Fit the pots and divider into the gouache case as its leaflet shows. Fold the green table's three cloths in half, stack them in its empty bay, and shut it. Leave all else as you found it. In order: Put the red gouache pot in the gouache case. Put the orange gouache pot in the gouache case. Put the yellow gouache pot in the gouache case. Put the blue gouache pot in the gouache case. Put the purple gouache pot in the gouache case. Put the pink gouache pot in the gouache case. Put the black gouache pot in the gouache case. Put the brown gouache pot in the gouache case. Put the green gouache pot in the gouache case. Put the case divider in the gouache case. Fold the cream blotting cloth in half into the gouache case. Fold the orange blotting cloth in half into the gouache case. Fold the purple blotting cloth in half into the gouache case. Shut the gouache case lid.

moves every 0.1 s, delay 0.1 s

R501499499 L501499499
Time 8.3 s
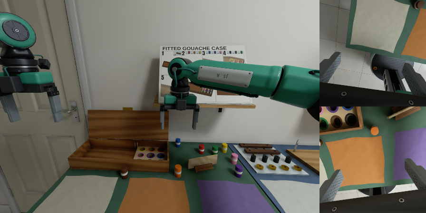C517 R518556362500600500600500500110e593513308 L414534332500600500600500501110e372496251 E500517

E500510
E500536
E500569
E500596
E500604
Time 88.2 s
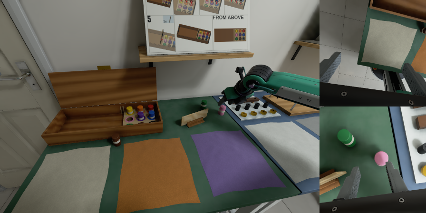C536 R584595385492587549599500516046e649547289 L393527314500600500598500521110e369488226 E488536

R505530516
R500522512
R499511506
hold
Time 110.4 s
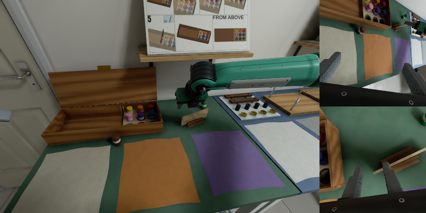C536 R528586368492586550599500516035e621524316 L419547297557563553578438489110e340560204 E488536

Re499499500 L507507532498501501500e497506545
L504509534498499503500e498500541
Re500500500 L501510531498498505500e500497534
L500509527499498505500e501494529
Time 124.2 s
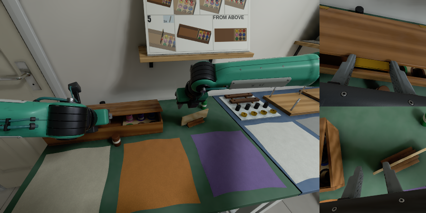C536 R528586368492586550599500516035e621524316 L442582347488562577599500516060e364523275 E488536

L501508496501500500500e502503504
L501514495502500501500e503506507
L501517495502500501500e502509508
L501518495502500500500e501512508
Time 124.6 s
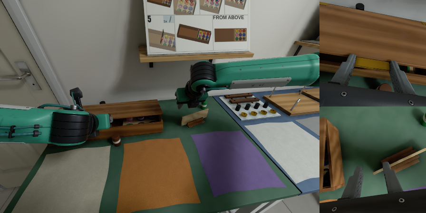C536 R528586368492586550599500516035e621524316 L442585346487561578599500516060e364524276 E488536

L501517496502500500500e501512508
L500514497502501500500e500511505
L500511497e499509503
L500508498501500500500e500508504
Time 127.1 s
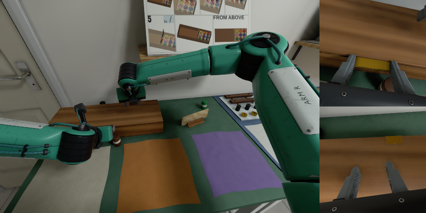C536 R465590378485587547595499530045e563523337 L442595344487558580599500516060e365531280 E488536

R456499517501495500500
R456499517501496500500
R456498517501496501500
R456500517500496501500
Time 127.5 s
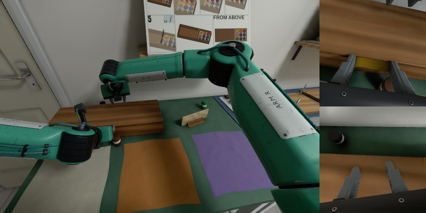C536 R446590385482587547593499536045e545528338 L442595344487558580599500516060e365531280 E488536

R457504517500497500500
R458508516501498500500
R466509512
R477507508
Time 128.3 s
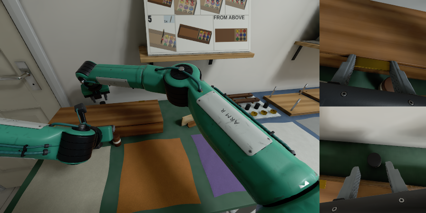C536 R420595395480587546591499541045e517540332 L442595344487558581599500516060e366531280 E488536

hold
R501503501
R500507503
R499513505
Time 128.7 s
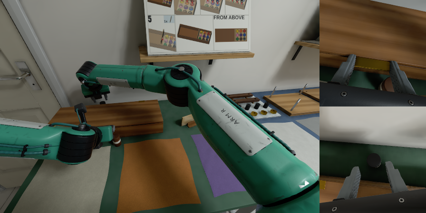C536 R420595395480587546591500541045e517541332 L442595344487558581599500516060e366531280 E488536

R499516507
R498518508
R498517508
R499514506
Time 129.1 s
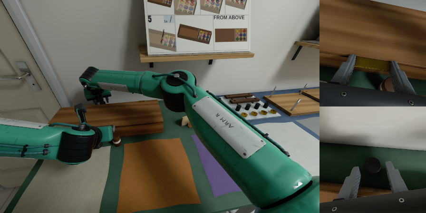C536 R420601398480587546591499541045e514546332 L442595344487558581599500516060e366531280 E488536

R500510504
R500505501
hold
hold
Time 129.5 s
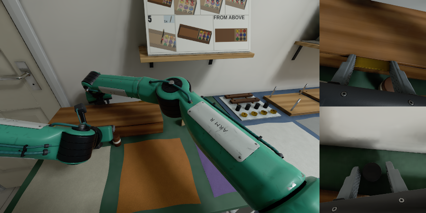C536 R419607401480587546591500541045e512550331 L442595344487558581599500516060e366531280 E488536

hold
hold
hold
R502498499
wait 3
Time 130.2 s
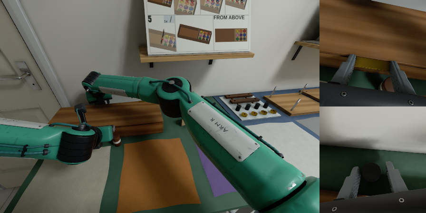C536 R419607401480586546591500541045e512550331 L442595344487558581599500516060e366531280 E488536

R501498498500500500460
R501498498500500500460
R501499499500500500462
hold
R502499499
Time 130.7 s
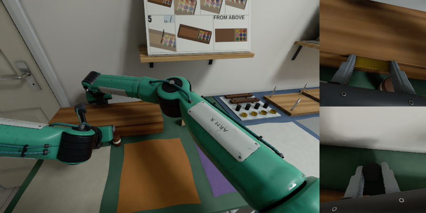C536 R419607401480587546591499541030e512550331 L442595344487558581599500516060e366531280 E488536

hold
hold
hold
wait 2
R501489498
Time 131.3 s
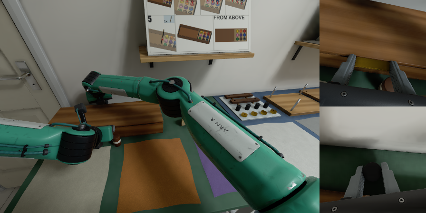C536 R419607401480587546591500541029e512550331 L442595344487558581599500516060e366531280 E488536

R501478498
R501464498
R503457496
R511459491
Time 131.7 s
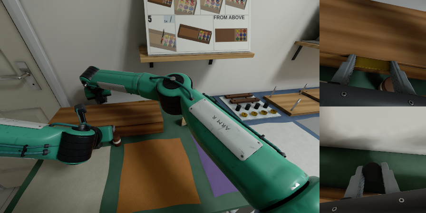C536 R419599400480587546591499541029e512546331 L442595344487558580599500516060e366531280 E488536

R521467486
R532479481
R538488476e549476512
R543495476499501500500e549478510
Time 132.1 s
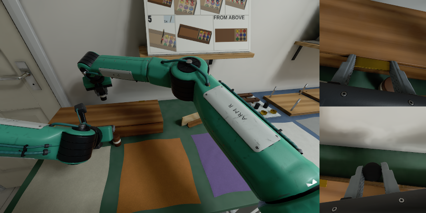C536 R424586397480586546591499541029e523535334 L442595344487558581599500516060e366531280 E488536

R545498477499503500500
R546500478499504500500
R545500479500505500500
R545499479500505500500
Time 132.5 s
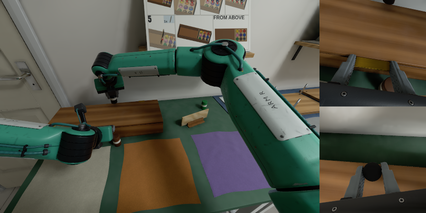C536 R444585386481586547593500538029e544526337 L442595344487558581599500516060e365531280 E488536

R545500479499504499500
R546500480499504499500
R547500481499505500500
R548499485500506500500
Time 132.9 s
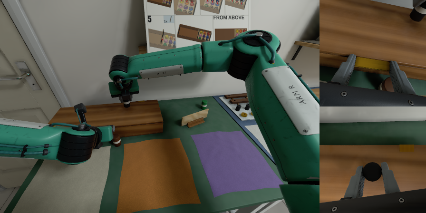C536 R460585379484586548594500533029e561521337 L442595344487558581599500516060e365531280 E488536

R549500489500506500500e540495493
R549500491500506500500e539496491
R549500492499507500500e540498490
R549499492499507499500
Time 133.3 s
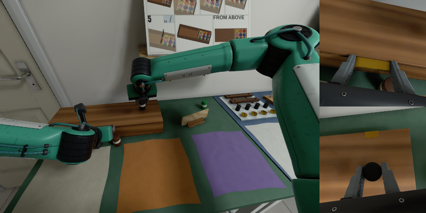C536 R482584373488586549597500524029e579518333 L442595344487558580599500516060e365531280 E488536

R550499492500506499500
R549500493500504500500
R549500494
R548499495e544507481
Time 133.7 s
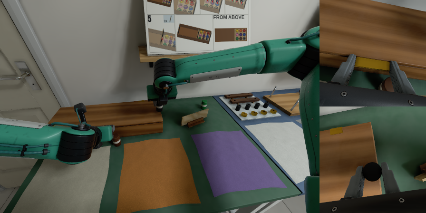C536 R500584371492586550599500517029e597518328 L442595344487558580599500516060e365530280 E488536

R546499495
R538499496
R528499497
R514499498
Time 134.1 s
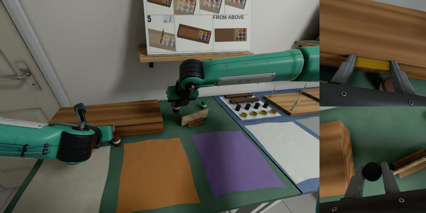C536 R520585369491586549599501516029e614522320 L442595344487558580599500516060e365531280 E488536

R504499498
hold
R500499499
hold
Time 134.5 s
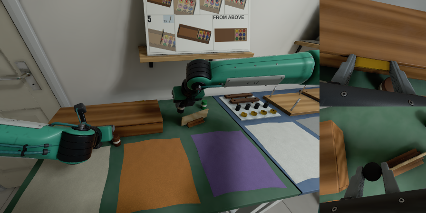C536 R524585368492587549599500516029e618523318 L442595344487558580599500516060e365531280 E488536

L500495499
L500489499499501500500
L500482500498501499500
L500478502498500499500
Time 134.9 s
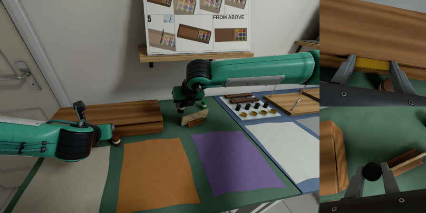C536 R524585368492587549599500516029e618523318 L442593344487559580599500516060e365529279 E488536

L499476503498500500500
L499476504498500500500e501486492
L499476506498500499500e501486492
L499477507498500499500
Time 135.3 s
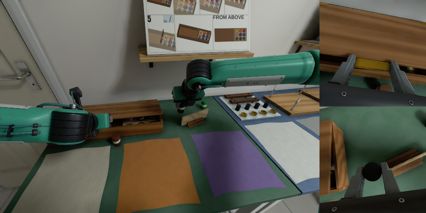C536 R524585369492587549599500516029e618523318 L442585346487562578599500516060e364524275 E488536

L499478508498500500500
L498478510498500500500
L498478511498500500500
L498479512498500499500
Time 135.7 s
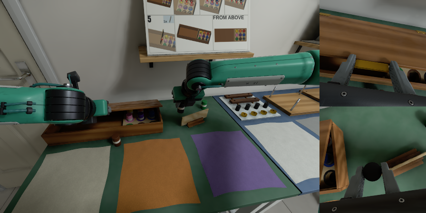C536 R524585369492587549599500516029e618523318 L441576349488565575599500516060e365520273 E488536

L498480513498500499500e504492498
L498481514498500499500e505492499
L497482515498500500500
L497483515497500500500
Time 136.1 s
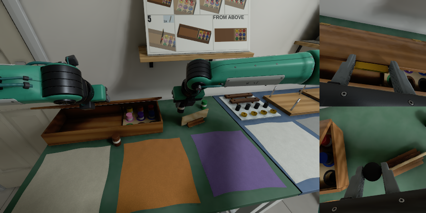C536 R524584369492587549599500516029e618523318 L440566355489568573599500516060e366516272 E488536

L497483516
L497485517498500500500
L497485518498500500500
L497486519498500500500
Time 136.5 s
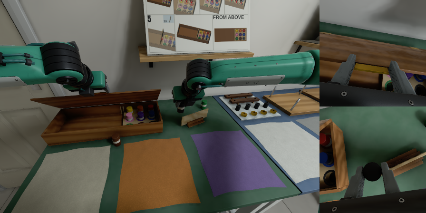C536 R524584369492587549599500516029e618523318 L439559362489571570599500516060e368514273 E488536

L496488520498500500500e507497507
L496489520498500499500e508497508
L496490520498500499500
L496492521498500500500
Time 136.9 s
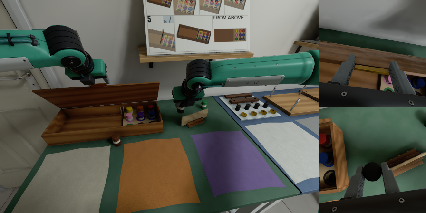C536 R524585369492587549599500516029e618524318 L438554370489574567599500516060e370513275 E488536

L496493521498500500500
L496494522498501500500
L496495522497501500500
L496497522497500500500
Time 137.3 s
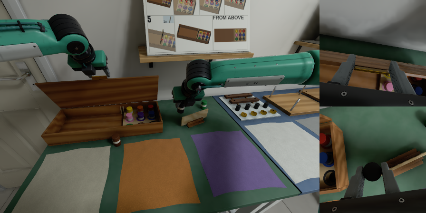C536 R524585369492587549599500516029e618523318 L436551379490576564599500516060e374513279 E488536

L496498522498500500500e512502513
L496499522498500500500e513503513
L496501523498500500500e513505514
L496503523498500499500e513506515
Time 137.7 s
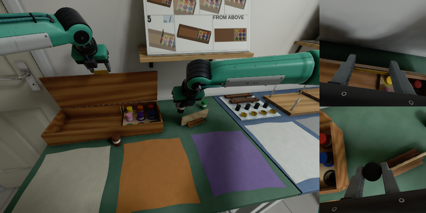C536 R524584369492587549599500516029e618523318 L435549388490579561599500516060e379513284 E488536

L496504522498500499500
L496505521497500500500
L496505518
L497505513499500500500
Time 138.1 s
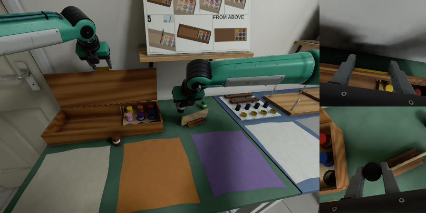C536 R524584369492587549599500516029e618523318 L433549398491581558599500516060e384515290 E488536

L498504506
hold
hold
L499501503
L498500507
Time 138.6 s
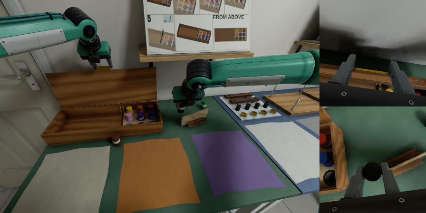C536 R524584368492587549599500516029e618523318 L433550400491581558599500516060e386516292 E488536

L498500509
L498500507
L499500503
L499499500
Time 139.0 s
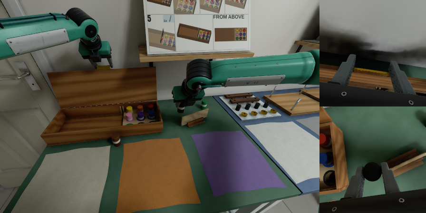C536 R524584368492587549599500516029e618523318 L432550404491581557599500516060e388517294 E488536

hold
hold
L499499499500500500516
hold
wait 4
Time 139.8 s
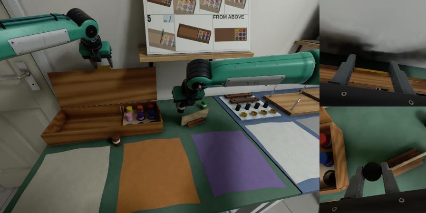C536 R524584368492587549599500516029e618523318 L432550404491581557599500516060e388517294 E488536

hold
hold
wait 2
L501491493
L501483486
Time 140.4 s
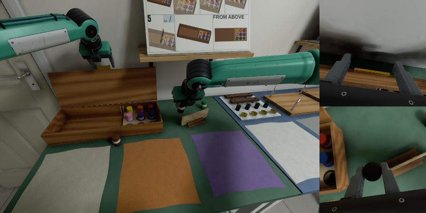C536 R524584368492587549599500516029e618523318 L432550404491581557599500516076e388517294 E488536

L497478473499500500500e491487486
L491481463497500500500e484487480
L485491457494500499500e476493476
L480502455493500498500
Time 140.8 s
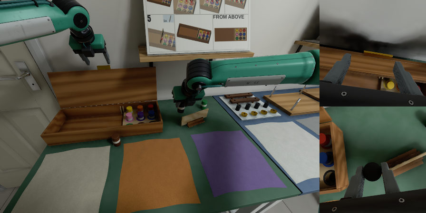C536 R524584368492587549599500516029e618523318 L431543395490582556599500516076e384513288 E488536

L476508455492500499500
L476510454492500499500
L477509454492500499500e473505473
L477508454492500499500e475505472
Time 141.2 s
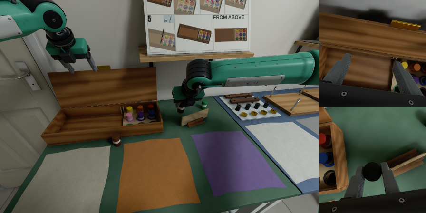C536 R524585368492587549599500516029e618523318 L421546374492588547599500516076e372514277 E488536

L477508454492500499500e476507472
L477510454492500498500e476510472
L478511454491500498500e477511472
L480513453491500499500e479512473
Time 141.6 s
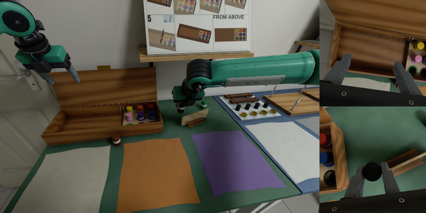C536 R524584369492587549599500516029e618523318 L413549358494592539599500516076e361516264 E488536

L482516453490500499500e481513474
L483518453490500499500e482514474
L484519453489500498500e484515475
L485519453489500498500e484516474
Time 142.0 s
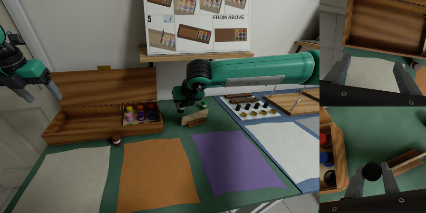C536 R524585369492587549599500516029e618523318 L405557337496597525599500516076e352522252 E488536

L485520454490500499500
L484519454490500499500
L484519453489500499500
L485518455489500498500
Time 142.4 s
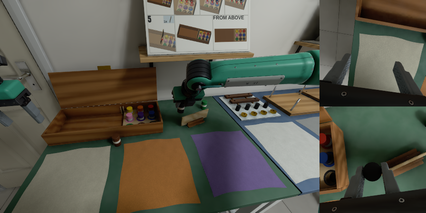C536 R524585369492587549599500516029e618523318 L398565318498599511599500516076e346529240 E488536

L488515462491500499500
L492511472494500499500
L496506485
hold
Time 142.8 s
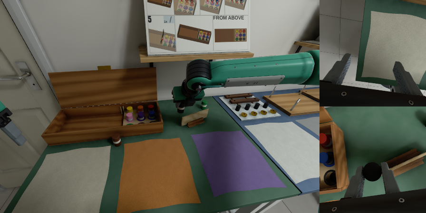C536 R524585369492587549599500516029e618523318 L394571305500600502599500516076e342537230 E488536

L501499499499500500500
hold
R499499499
R492499498
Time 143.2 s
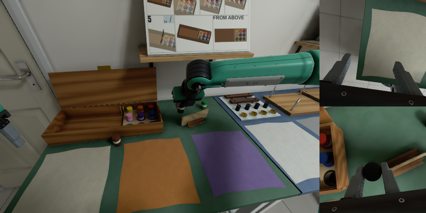C536 R524585369492587549599500516029e618523318 L394572304500600500599500516076e341538229 E488536

R482499497
R470500496e471490515
R462501495e462489518
R458501495e458490519 Le501496500
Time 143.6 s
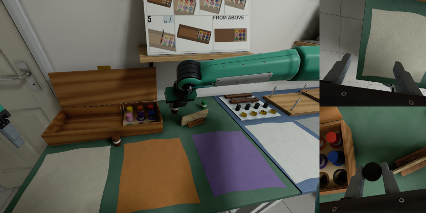C536 R515585368492587549599500516029e611521322 L394572304500600500599500516076e341537230 E488536

R458501495
R458500495
R460504494
R472517494
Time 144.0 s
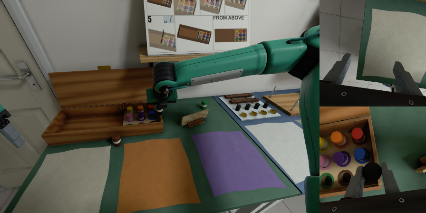C536 R497586366492587549599500516029e594518329 L394572304500600500599500516076e342537229 E488536

R486529494
R498530495e491513508
R502522496e495507504
R503512498e498505502
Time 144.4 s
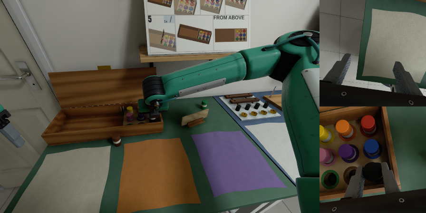C536 R492596364492587549599500516029e585521334 L394572304500600500599500516076e342537229 E488536

hold
hold
hold
R502501498 L501499499
R503503498
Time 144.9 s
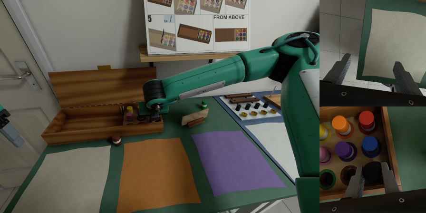C536 R492598364492587549599500516029e585522334 L394571304500600500599500516076e342537229 E488536

R503504498
R502503499
R501504499
R501505499
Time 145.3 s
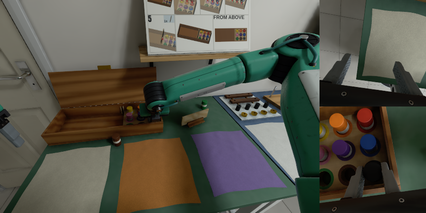C536 R493600363492587549599500516029e585522334 L394571304500600500599500516076e342537229 E488536

R501507499
R501508499
R501507499
R501506500
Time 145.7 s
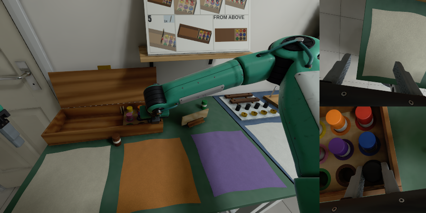C536 R493603363492587549599500516029e585524335 L394571304500600500599500516076e342537229 E488536

R501505500
R501503499
R501502499
hold
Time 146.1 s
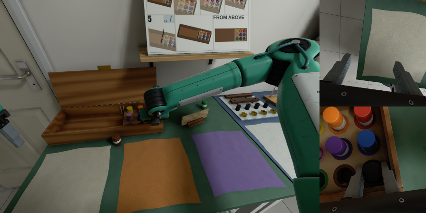C536 R493605364492586550599500516029e584525336 L394571304500600500599500516076e342537229 E488536

hold
R501501499500500500510
R501501499500500500505
hold
